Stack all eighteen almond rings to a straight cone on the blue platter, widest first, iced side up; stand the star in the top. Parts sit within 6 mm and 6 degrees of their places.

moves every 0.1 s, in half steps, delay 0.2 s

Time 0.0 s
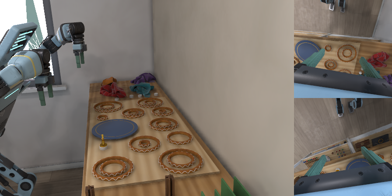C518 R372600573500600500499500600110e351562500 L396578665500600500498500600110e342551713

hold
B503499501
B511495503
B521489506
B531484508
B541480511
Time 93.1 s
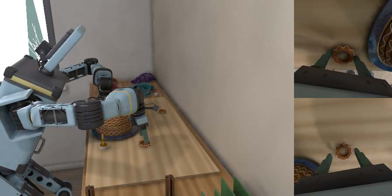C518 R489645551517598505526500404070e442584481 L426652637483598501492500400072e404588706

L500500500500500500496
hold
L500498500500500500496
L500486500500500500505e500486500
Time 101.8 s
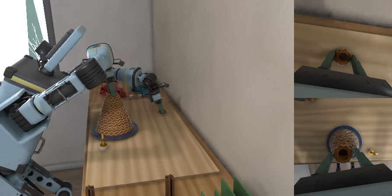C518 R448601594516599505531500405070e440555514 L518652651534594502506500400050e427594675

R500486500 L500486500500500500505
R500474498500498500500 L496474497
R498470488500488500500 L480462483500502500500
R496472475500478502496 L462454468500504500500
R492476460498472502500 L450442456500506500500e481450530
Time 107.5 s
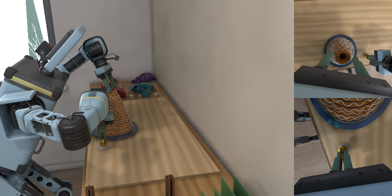C518 R440638546498600509599500515007e432592465 L449594594533594494481500402062e415554672

R508408542e524448544 L487478591500490500500e459502571
R511404550e528446555 L487486601498488500500e450510582
R510404554e525446560 L485490603498488500500e448516579
R512406558e523444566 L485494601500488500500e449520573
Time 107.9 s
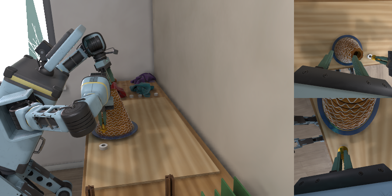C518 R441620554498600509599500515007e436581473 L447590612534594496488500401059e406555687

R513410561 L485498601502488500500e447524569
R512410567 L485502601502488502500e444528567
R514414571500498500500 L485506601500488502500e442532562
R513422575 L485510601500488500500e441536558
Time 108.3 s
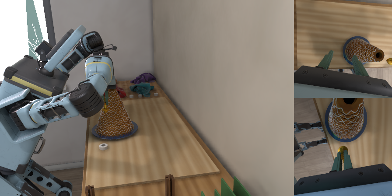C518 R443602565498600508599500515007e440572484 L444589631534594498496500400059e398558699

R516428581 L485512601502488500500e440538554
R514444581 L485516601502486500500e438540550
R513466575 L485518599500486500500e437544545
R511486560 L487520589500488500500e440540538
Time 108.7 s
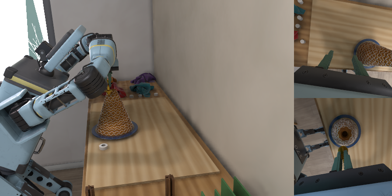C518 R446584584498600508599501516007e441559508 L440592656534594502506500400059e381568715

R508500540 L489522575502492500500
R505504521 L492518555502494500500
L495516536500494500500
R502502502 L497510520
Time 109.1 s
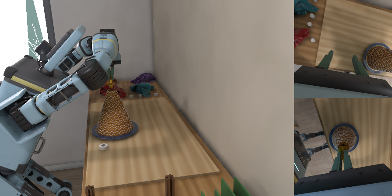C518 R448582594498600508599501516007e441557518 L438596673534594504513500401059e370576721

hold
hold
hold
hold
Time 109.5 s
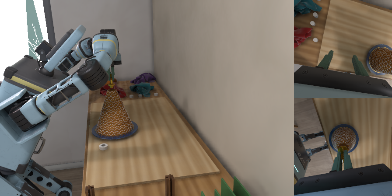C518 R448583594498600508599500516007e441557518 L438598675534594505515500401059e368578722

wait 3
R498508498
R498514498
R500518498
R500516500
R500516500
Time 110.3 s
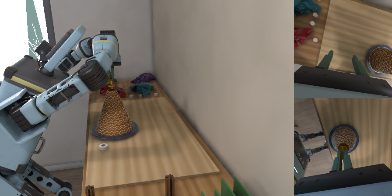C518 R448584594498600508599500516007e442558517 L438598675534594505515500401059e368578722

R500516500
R500514500
R500510500500500500519
hold
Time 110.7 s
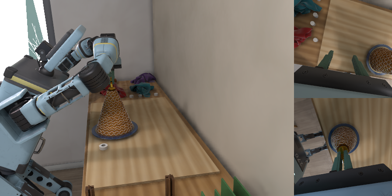C518 R448588594498600508599500516007e443560516 L438598675534594505515500401059e368578722

hold
hold
R500498500
R500486500
